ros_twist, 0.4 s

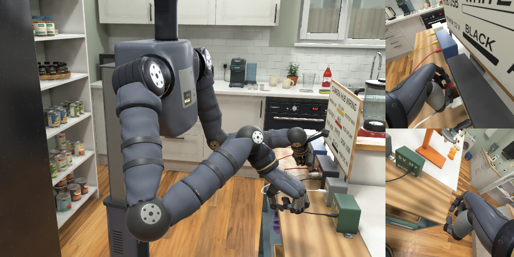R 448 -164 139, 0 0 -100, 100 0 0, 4, tips 18 33 106, 18 61 108, 6 43 74, -10 40 66, -22 39 59. L 528 383 36, 41 4 -91, 14 -99 2, 2, tips 12 -35 105, 18 -60 109, 7 -45 63, -10 -43 56, -22 -41 51. Base. Camera 452 -962 607, -30 91 -30, 95 32 1

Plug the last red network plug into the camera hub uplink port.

right_twist: {linear: {x: 0.000, y: 0.000, z: 0.000}, angular: {x: 0.00, y: 0.00, z: 0.00}}
right_gripper: {position: 0.004}
right_thumb: {thumb_x: 0.000, thumb_y: 0.000, thumb_z: 0.000}
right_index: {index_x: 0.000, index_y: 0.000, index_z: 0.000}
right_middle: {middle_x: 0.000, middle_y: 0.000, middle_z: 0.000}
right_ring: {ring_x: 0.000, ring_y: 0.000, ring_z: 0.000}
right_little: {little_x: 0.000, little_y: 0.000, little_z: 0.000}
left_twist: {linear: {x: 0.006, y: -0.005, z: -0.003}, angular: {x: 0.00, y: 0.00, z: 0.00}}
left_gripper: {position: 0.000}
left_thumb: {thumb_x: 0.000, thumb_y: 0.000, thumb_z: 0.000}
left_index: {index_x: 0.000, index_y: 0.000, index_z: 0.000}
left_middle: {middle_x: 0.000, middle_y: 0.000, middle_z: 0.000}
left_ring: {ring_x: 0.000, ring_y: 0.000, ring_z: 0.000}
left_little: {little_x: 0.000, little_y: 0.000, little_z: 0.000}
cmd_vel: {linear: {x: 0.000, y: 0.000}, angular: {z: 0.000}}
